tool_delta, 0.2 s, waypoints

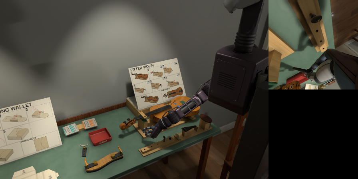R 53 821 965, -85 24 48, -13 77 -62, 0, tips 13 29 105, 14 44 106, 6 37 56, -8 34 50, -18 34 45. Base. Camera 903, -1 49 87, 100 1 0

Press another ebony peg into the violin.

R492502516501485477501t501508498i501493497m500500500r500500500l500500500 B500500500
